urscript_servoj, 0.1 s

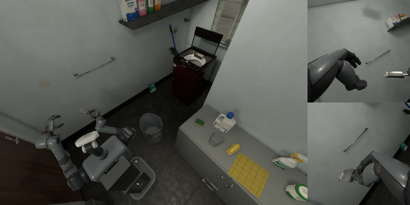R joints 15 15 -29 130 -28 -75 124, 582 -115 321, 82 53 -22, 53 -85 -7, 0, tips 17 37 123, 23 46 120, 6 57 124, -14 42 56. L joints 39 23 0 128 41 -74 20, 590 103 450, 52 -52 -68, -66 27 -71, 53, tips 17 -12 124, 27 -82 125, 6 -81 125, -16 -82 121. Torso joints 692. Base. Camera -401 -131 1301, 45 -40 -79, -74 -67 -8
servoj([0.2612, 0.2570, -0.4990, 2.2718, -0.4918, -1.3015, 2.1644]) # right
rq_move(255) # right
set_thumb([0.017, 0.037, 0.123]) # right
set_index([0.023, 0.046, 0.120]) # right
set_middle([0.006, 0.057, 0.124]) # right
set_ring([-0.014, 0.042, 0.056]) # right
servoj([0.6779, 0.3976, -0.0005, 2.2328, 0.7108, -1.2907, 0.3545]) # left
rq_move(113) # left
set_thumb([0.017, -0.012, 0.124]) # left
set_index([0.027, -0.082, 0.125]) # left
set_middle([0.006, -0.081, 0.125]) # left
set_ring([-0.016, -0.082, 0.121]) # left
set_torso([0.692])
set_base([0.000, 0.000, 0.0000])

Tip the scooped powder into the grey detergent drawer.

servoj([0.2586, 0.2580, -0.4981, 2.2752, -0.4918, -1.3004, 2.1645]) # right
set_thumb([0.024, 0.078, 0.099]) # right
set_index([0.023, 0.033, 0.113]) # right
set_middle([0.006, 0.028, 0.103]) # right
servoj([0.6784, 0.3972, -0.0025, 2.2355, 0.7081, -1.2919, 0.3568]) # left
set_base([0.060, -0.001, -0.0482])
